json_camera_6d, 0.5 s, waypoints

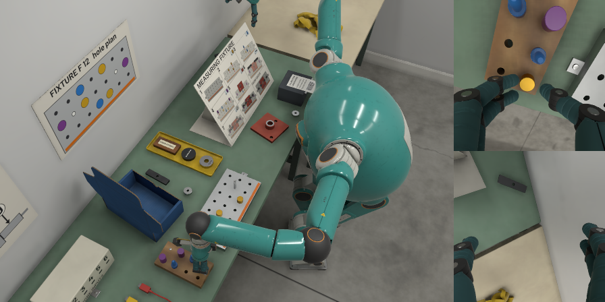R 62 -590 1738, -29 34 90, -68 -73 5, 126, tips 0 -75 146, 12 74 147, -12 74 147. L -71 339 1274, 1 61 79, 17 -78 60, 26, tips 0 22 145, 12 -21 147, -12 -21 147. Base. Camera 1272, -1 -61 -79
{"right": {"position": [0.062, -0.590, 1.738], "rotation": [-0.669, 0.600, -0.439, -0.685, -0.727, 0.051], "gripper": 0.126, "thumb": [0.000, -0.075, 0.146], "index": [0.012, 0.074, 0.147], "middle": [-0.012, 0.074, 0.147]}, "left": {"position": [-0.071, 0.339, 1.274], "rotation": [-0.985, -0.128, 0.112, 0.170, -0.782, 0.599], "gripper": 0.026, "thumb": [0.000, 0.022, 0.145], "index": [0.012, -0.021, 0.147], "middle": [-0.012, -0.021, 0.147]}, "base": [0.000, 0.000, 0.000]}

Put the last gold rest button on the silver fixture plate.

{"right": {"position": [0.062, -0.590, 1.738], "rotation": [-0.669, 0.599, -0.439, -0.685, -0.727, 0.051], "gripper": 0.126, "thumb": [0.000, -0.075, 0.146], "index": [0.012, 0.074, 0.147], "middle": [-0.012, 0.074, 0.147]}, "left": {"position": [-0.072, 0.351, 1.287], "rotation": [-0.985, -0.131, 0.109, 0.170, -0.778, 0.605], "gripper": 0.026, "thumb": [0.000, 0.021, 0.145], "index": [0.012, -0.021, 0.147], "middle": [-0.012, -0.021, 0.147]}, "base": [0.000, 0.000, 0.000]}
